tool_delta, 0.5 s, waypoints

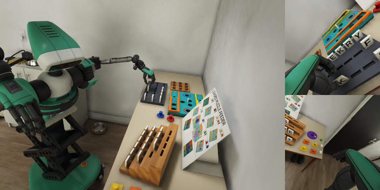R -328 388 492, 0 100 0, 86 0 -51, 96, tips 15 -12 123, 21 106 124, 4 106 125, -13 107 122, -28 104 102. L 97 669 1411, 9 99 8, -98 7 20, 20, tips 15 -30 124, 24 -64 126, 6 -64 125, -10 -40 66, -22 -39 59. Base. Camera 755, 3 48 87, 100 -7 0

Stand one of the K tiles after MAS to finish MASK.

R499500500500500500500 L502500526501499498488t500495500i500507500m500505500r500500500l500500500 B500500500
